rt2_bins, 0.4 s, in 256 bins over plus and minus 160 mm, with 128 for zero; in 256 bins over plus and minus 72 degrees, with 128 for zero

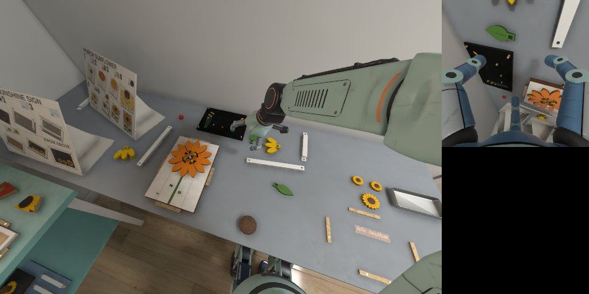R 454 250 110, 27 27 -92, -90 42 -13, 109, tips 0 -63 147, 54 31 147, -54 31 147. Base. Camera 58 233 574, 53 18 -83, 32 -95 0

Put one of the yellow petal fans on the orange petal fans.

0 154 73 105 127 152 134 59 128 128 128 128 128 128 128 128 128 128 128 128
